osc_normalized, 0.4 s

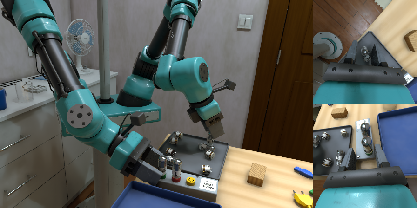R 745 -88 923, 64 65 -41, 72 -70 0, 49. L 662 137 950, 9 47 -88, 97 -23 -2, 38. Camera 1161 -317 1253, -84 43 -34, 45 89 4

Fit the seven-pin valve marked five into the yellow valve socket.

[0.000, 0.000, 0.000, 0.000, 0.000, 0.000, 0.16, 0.006, -0.009, -0.042, 0.091, -0.049, -0.034, 0.20]
